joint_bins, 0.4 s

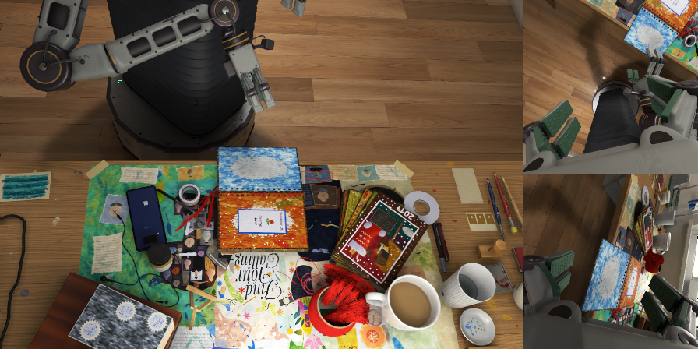R joints 21 52 -44 138 5 -89 3, 516 -219 100, 75 -16 -64, 50 -50 71, 112. L joints 114 10 -90 83 -67 97 -105, 500 -90 345, 0 0 -100, 0 -100 0, 112. Torso joints 251. Camera 890 -808 1028, -24 42 -88, 75 66 11

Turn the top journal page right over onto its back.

129 128 129 131 130 124 127 255 128 128 128 128 128 128 128 255 128
